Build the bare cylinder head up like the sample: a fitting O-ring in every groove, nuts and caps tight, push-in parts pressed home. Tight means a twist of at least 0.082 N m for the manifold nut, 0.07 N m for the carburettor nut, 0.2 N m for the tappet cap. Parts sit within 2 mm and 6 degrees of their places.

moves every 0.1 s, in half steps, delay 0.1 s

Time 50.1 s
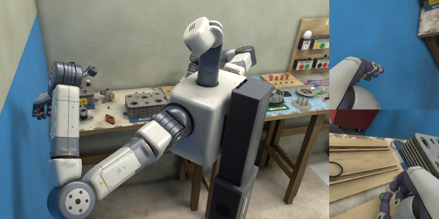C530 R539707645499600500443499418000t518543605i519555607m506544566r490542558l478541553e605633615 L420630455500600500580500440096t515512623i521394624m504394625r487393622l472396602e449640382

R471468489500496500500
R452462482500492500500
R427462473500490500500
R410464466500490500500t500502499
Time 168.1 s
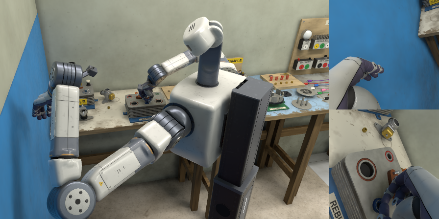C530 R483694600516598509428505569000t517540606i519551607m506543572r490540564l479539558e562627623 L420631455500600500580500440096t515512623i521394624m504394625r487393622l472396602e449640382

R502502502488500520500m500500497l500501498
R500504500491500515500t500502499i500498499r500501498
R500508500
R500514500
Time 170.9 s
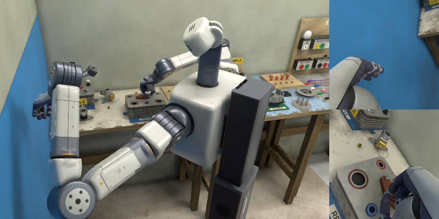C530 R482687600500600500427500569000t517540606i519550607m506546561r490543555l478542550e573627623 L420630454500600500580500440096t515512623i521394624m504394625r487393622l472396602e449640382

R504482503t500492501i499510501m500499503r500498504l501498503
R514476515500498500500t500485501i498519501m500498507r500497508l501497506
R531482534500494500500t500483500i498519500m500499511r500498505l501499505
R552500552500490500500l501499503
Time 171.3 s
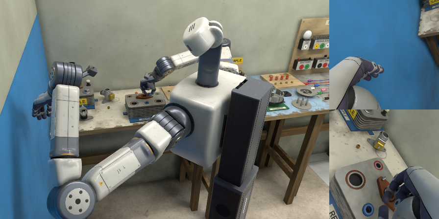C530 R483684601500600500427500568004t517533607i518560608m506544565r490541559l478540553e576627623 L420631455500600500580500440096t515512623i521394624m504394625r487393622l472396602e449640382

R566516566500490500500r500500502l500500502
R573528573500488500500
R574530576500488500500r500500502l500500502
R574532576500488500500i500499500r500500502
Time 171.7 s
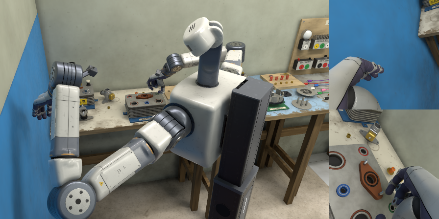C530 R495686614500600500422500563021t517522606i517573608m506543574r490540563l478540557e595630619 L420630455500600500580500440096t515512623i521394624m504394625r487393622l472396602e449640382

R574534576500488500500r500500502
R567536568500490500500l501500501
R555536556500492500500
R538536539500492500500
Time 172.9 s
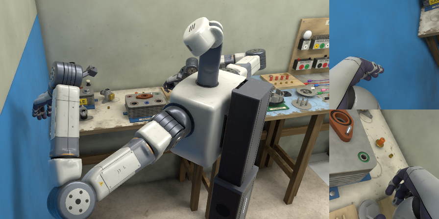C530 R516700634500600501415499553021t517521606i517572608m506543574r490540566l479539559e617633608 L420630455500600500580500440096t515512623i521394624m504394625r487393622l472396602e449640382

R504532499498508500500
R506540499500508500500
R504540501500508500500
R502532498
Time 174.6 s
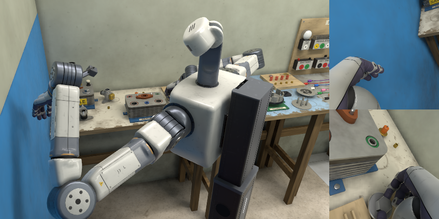C530 R517710634500600500419500558012t517527607i518563608m506543574r490540566l479539559e614634610 L420631454500600500580500440096t515512623i521394624m504394625r487393622l472396602e449640382

Rt501507498i501494497
Rm500500497r500500497l501500497
Rt500506498i502492497m500500497r500500497l501501498
Rm500500497l501501498
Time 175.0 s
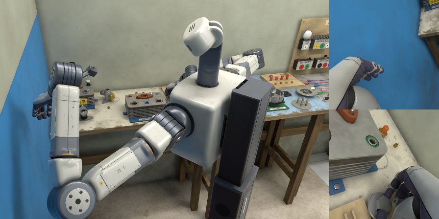C530 R517710634500600500419500558010t518528606i518563608m506544571r490540563l479539556e614634610 L420631455500600500580500440096t515512623i521394624m504394625r487393622l472396602e449640382

Ri501492497m500500497r500500497l500500498
Rm500500497r500501497l500500498
hold
R500498500m500500497r500501497l500501498
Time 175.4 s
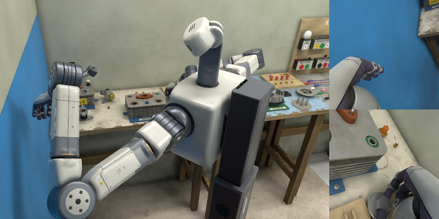C530 R517710634500600500419500558010t518529606i518563608m506544567r490540560l479540554e614634610 L420631454500600500580500440096t515512623i521394624m504394625r487393622l472396602e449640382

R500492500
R500484500
R500480500m500501498r500501499l500501499
R500476498
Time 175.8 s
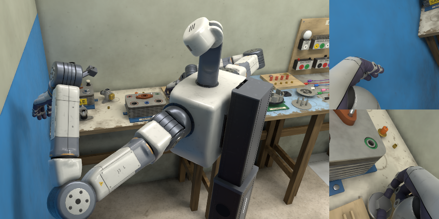C530 R517708634500600500419500558010t518529607i518563608m506544564r490541557l478541552e615634609 L420631455500600500580500440096t515512623i521394624m504394625r487393622l472396602e449640382

R500474500
R500478500
hold
hold
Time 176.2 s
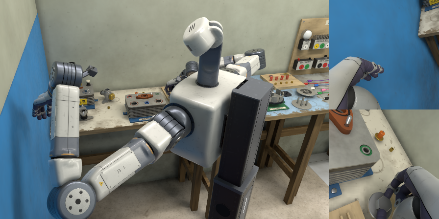C530 R517704634500600500419500558010t518529607i518563608m506545563r490542556l478542551e616633609 L420631455500600500580500440096t515512623i521394624m504394625r487393622l472396602e449640382

hold
R498488498500498500500
R497472495500496500500
R489458484500494502500
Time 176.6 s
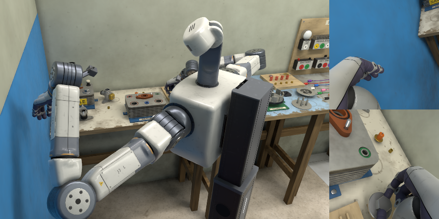C530 R516702634500600500418500558010t518529607i518563608m506545563r490542556l478542551e616633609 L420631455500600500580500440096t515512623i521394624m504394625r487393622l472396602e449640382

R479452470498492502500
R466452450498490502500
R454454435498488502500
R446464424500486502500
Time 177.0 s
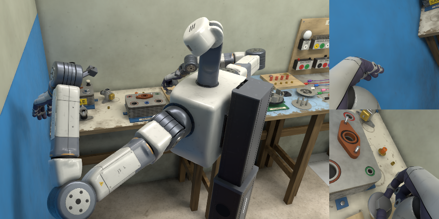C530 R511693626499600499415499553010t518529607i518563608m506545563r490542556l478542551e616633609 L420630455500600500580500440096t515512623i521394624m504394625r487393622l472396602e449640382

R445472421499486504500
R450484426497488504500e453490526 Le498500500
R458496438498490502500e453488524
R471508458500492502500
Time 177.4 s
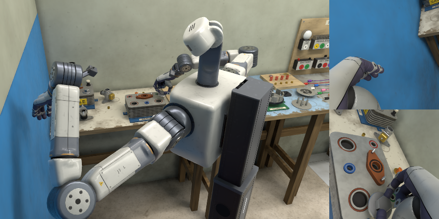C530 R501688611497600498411498545010t518529607i518563608m506545563r490542556l478542551e608632614 L420630454500600500580500440096t515512623i521394624m504394625r487393622l472396602e449640382

R482522473
R494522489
R498514498
R500506500
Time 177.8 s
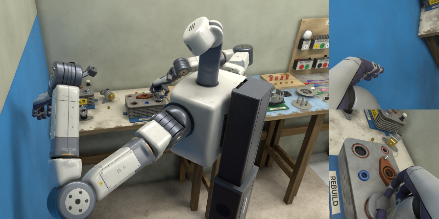C530 R498691606496600498409498542010t518529607i518563608m506545563r490542556l478542551e602632617 L420631455500600500580500440096t515512623i521394624m504394625r487393622l472396602e449640382

R500502500t499505497i502491495r500501499
hold
hold
R500500502498498502500
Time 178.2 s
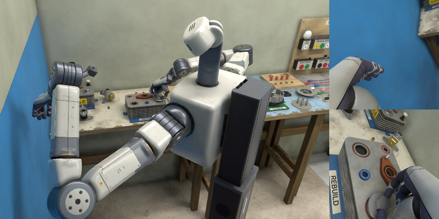C530 R498692606496600498409498542010t518529607i518563608m506545563r490543556l478542551e602632617 L420631455500600500580500440096t515512623i521394624m504394625r487393622l472396602e449640382

R500502502494498501500
R500502502491500503500
R500504500491500503500
R500504500
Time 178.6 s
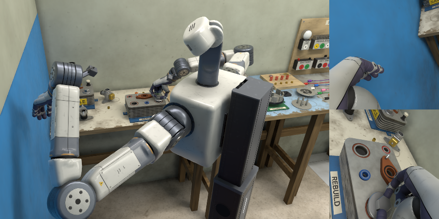C530 R497692607495600494409498542010t518529607i518563608m506545563r490543556l478542551e603632616 L420631455500600500580500440096t515512623i521394624m504394625r487393622l472396602e449640382

R500506500498498502500
R500506500
R500508500
hold
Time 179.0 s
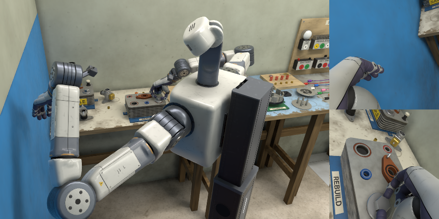C530 R497693606494600492409498541010t518529607i518563608m506545563r490543556l478542551e603632616 L420630454500600500580500440096t515512623i521394624m504394625r487393622l472396602e449640382

hold
hold
R500500500
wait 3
Rt499505498i501493497
Rt499502499i500497499
Rt500499500i500501500
Rt500497500i500503500
Rt500495501i500505500
hold
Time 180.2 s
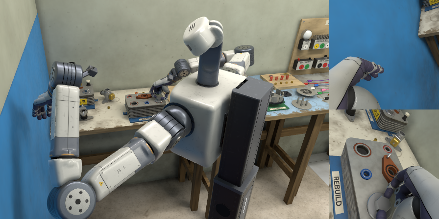C530 R498693606494600492409498541013t517527607i518565608m506545563r490543556l478542551e603632616 L420630454500600500580500440096t515512623i521394624m504394625r487393622l472396602e449640382

Rt500498500m500499503r500499502l500499501
Ri499501500m500499506r500497503l500500503
Rt499501499m500500507r500498506l500499503
R498502500507500495500m500500506r500499504l501498506
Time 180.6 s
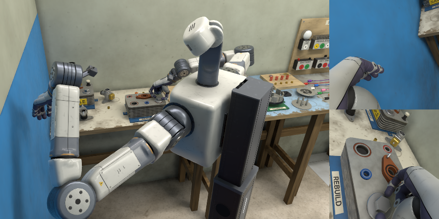C530 R497693606494600492409498541017t518524607i518569608m506544566r490542557l478541552e603632616 L420631455500600500580500440096t515512623i521394624m504394625r487393622l472396602e449640382

R498504498514500488500m500500505
R503504505514500490500m500500504r500500502l500500503
R509502518r500500502l500500502
R502500525
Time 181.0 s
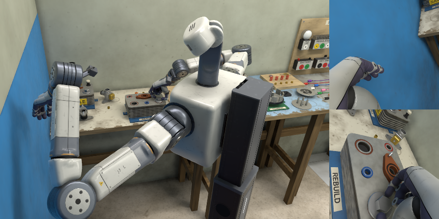C530 R498694607500600499409500541017t517524607i517569608m506544573r490540562l478540558e601632617 L419631454500600500580500440096t515512623i521394624m504394625r487393622l472396602e449640382

R490500523r500500502
R475500492r500500502
R469502456r500500502l501500501
R489502445
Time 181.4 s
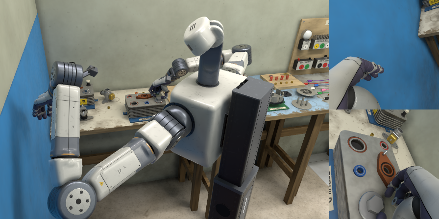C530 R496694609500600500409500541017t512524607i517568608m506544574r490540565l478539559e598632618 L420630455500600500580500440096t515512623i521394624m504394625r487393622l472396602e449640382

R516502452t509501500
R533502498t508501499
R538500541t502500499
R514500557
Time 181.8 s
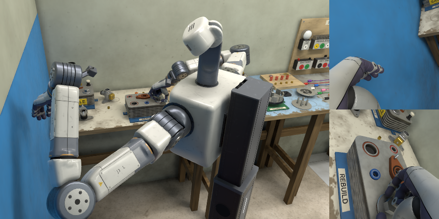C530 R498694602500600500409500541017t517524607i517570608m506544574r490540565l479539560e600632617 L419631454500600500580500440096t515512623i521394624m504394625r487393622l472396602e449640382

R480502543
R458502499t499500500i500499499
R457502454e443494525
R487500443
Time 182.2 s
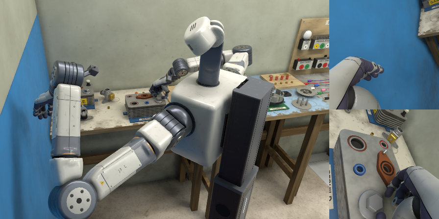C530 R497694610499600500409500541017t517524606i517568608m506544574r490540566l479539560e600632618 L420630455500600500580500440096t515512623i521394624m504394625r487393622l472396602e449640382

R516502452500500500500t508502500
R534502502t505502499
R539500543t501501500
R513500557
